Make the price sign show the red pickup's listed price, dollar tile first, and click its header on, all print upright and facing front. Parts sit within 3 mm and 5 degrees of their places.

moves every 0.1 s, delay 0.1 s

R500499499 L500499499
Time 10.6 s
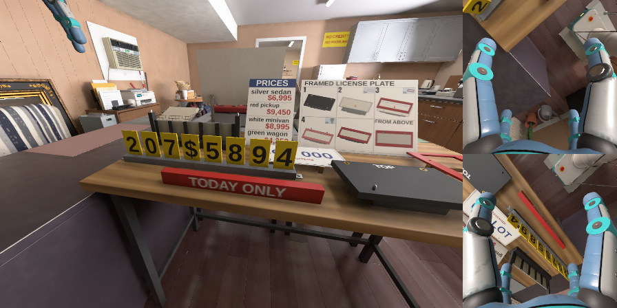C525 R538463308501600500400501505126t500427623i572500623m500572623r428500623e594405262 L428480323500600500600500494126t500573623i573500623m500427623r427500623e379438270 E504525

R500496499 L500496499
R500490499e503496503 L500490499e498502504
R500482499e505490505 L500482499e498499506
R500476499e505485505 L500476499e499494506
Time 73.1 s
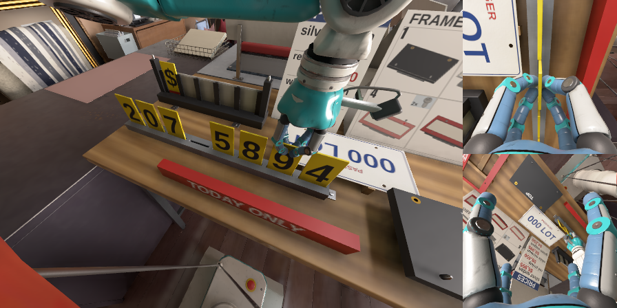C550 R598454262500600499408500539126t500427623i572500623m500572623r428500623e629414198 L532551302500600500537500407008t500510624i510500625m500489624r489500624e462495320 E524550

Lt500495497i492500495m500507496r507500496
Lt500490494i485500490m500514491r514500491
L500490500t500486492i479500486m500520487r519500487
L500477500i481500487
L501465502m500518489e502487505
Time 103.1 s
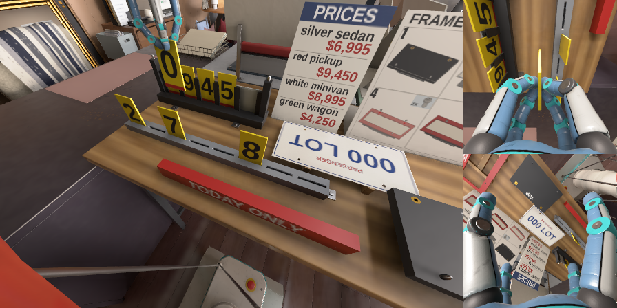C550 R598454262500600499408500539126t500427623i572500623m500572623r428500623e629414198 L476521348500600500537500407003t500508623i508500623m500492623r491500622e407471325 E524550

L548499505
L548499505
L549499505
L549499505
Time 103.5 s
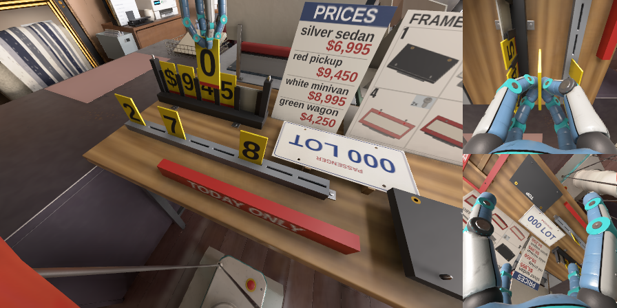C550 R598454262500600499408500539126t500427623i572500623m500572623r428500623e629414198 L497521351500600500537500407003t500508623i508500623m500492623r491500622e428473330 E524550

L548500507
L544502510
L532505514
L519507516
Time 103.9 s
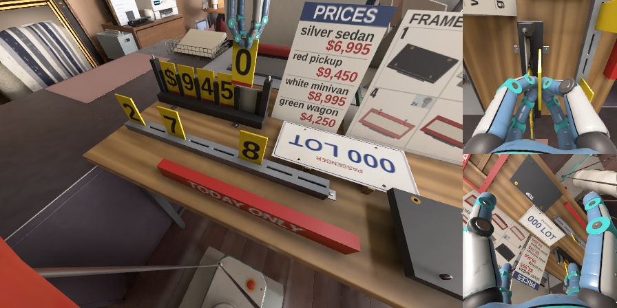C550 R598454262500600499408500539126t500427623i572500623m500572623r428500623e629414198 L515522356500600500537500407003t500508623i508500623m500492623r491500622e447473330 E524550

L507504511
L501500503
hold
hold
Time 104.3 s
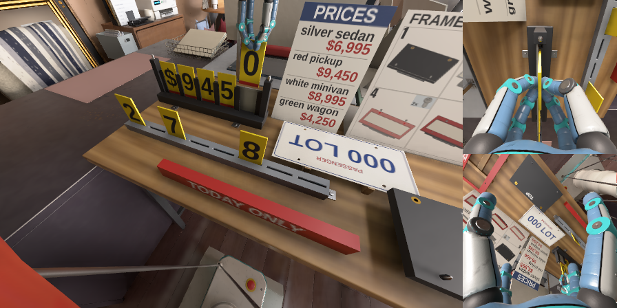C550 R598454262500600499408500539126t500427623i572500623m500572623r428500623e629414198 L518524358500600500537500407003t500508623i508500623m500492623r491500622e451473330 E524550

L500501500500500498500
L500504500499501496500
L499505500
L499505499
